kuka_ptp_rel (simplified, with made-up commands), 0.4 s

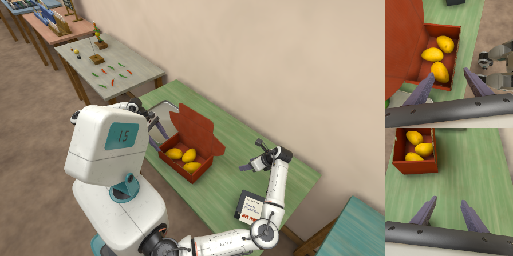R joints 96 39 -83 63 -66 84 -53, 605 -190 160, 10 49 -86, 98 -19 0, 68. L joints 86 76 -66 122 -68 79 -22, 395 218 162, 17 -48 -86, -94 -34 0, 82. Torso joints 343. Base. Camera -14 -411 1046, 50 48 -72, 70 -71 0

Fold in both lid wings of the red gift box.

R: PTP_REL {A1 -0.23, A2 -0.94, A3 -0.11, A4 -1.68, A5 0.01, A6 0.22, A7 -0.72}
L: PTP_REL {A1 -0.33, A2 -0.47, A3 -0.30, A4 -0.81, A5 -0.25, A6 -0.05, A7 -0.43}
SET_base({forward -76.3, left 1.3, turn_left -1.74})
